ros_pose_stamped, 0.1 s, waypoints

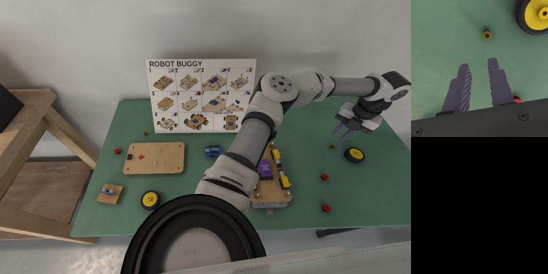R 570 -565 96, 0 0 -100, -77 -64 0, 22. Base. Head -7 54. Camera 242 -10 634, 58 -7 -81, -13 -99 0
pose: {position: {x: 0.5700, y: -0.5645, z: 0.0961}, orientation: {x: -0.905, y: 0.426, z: -0.001, w: 0.002}}
gripper: {position: 0.0217}
base: {forward: 0.0000, left: 0.0000, turn_left: 0.000}
head: {pan: -0.128, tilt: 0.948}

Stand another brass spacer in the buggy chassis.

pose: {position: {x: 0.5699, y: -0.5876, z: 0.0831}, orientation: {x: -0.910, y: 0.415, z: -0.006, w: -0.001}}
base: {forward: 0.0004, left: 0.0000, turn_left: -0.001}
head: {pan: -0.124, tilt: 0.946}
